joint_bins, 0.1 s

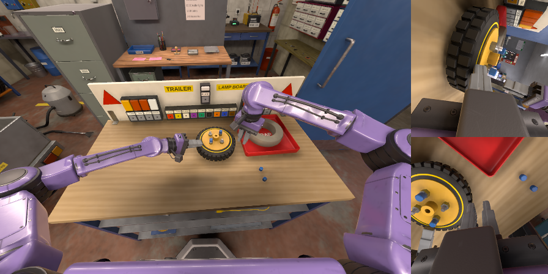R joints 104 44 84 100 -43 -112 131, 505 -164 134, 1 1 -100, -62 -78 -1, 14. L joints 79 52 82 108 -50 -13 42, 541 24 67, 37 -85 -36, 15 -33 93, 0. Torso joints 735. Base. Head -1 48. Camera 127 -1 569, 67 -1 -74, -1 -100 0

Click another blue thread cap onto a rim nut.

129 146 129 146 130 123 117 50 128 128 128 128 128 128 128 0 128 128 128 128 128 128
